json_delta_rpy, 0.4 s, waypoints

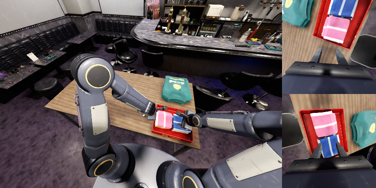R 393 -178 199, 38 19 -90, 92 -12 37, 48. L 399 12 201, 39 -18 -90, -91 -22 -35, 48. Base. Camera 47 18 822, 63 16 -76, 25 -97 0

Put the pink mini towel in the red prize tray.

{"right": {"position": {"x": -8.1, "y": -45.3, "z": 17.2}, "rotation": {"roll": -0.2, "pitch": 4.7, "yaw": -9.5}, "grip": 0.53}, "left": {"position": {"x": -3.0, "y": 53.4, "z": 16.5}, "rotation": {"roll": -1.3, "pitch": 5.2, "yaw": 13.4}, "grip": 0.53}, "base": {"forward": 0.0, "left": -0.1, "turn_left": 0.0}}
